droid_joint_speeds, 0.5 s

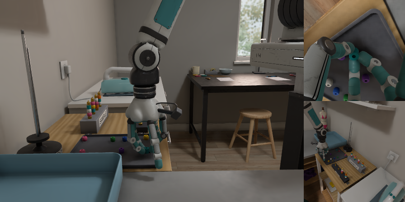R joints -9 48 105 0 27 17, 566 77 29, 0 0 -100, 99 -15 0, 10, tips 0 -13 145, 100 -33 139, 7 10 145, -8 11 145, -101 -33 139. Torso joints 748. Base. Camera 632 669 313, -14 -96 -24, -99 15 -2

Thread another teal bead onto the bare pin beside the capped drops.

[0.40, -0.38, 0.16, 0.00, 0.22, -0.40, 1.00, 0.000, 0.000, 0.000, -0.017, 0.005, 0.010, 0.000, 0.000, 0.003, 0.000, 0.000, 0.000, 0.005, 0.002, 0.004, 0.000, 0.000, 0.000, 0.000]
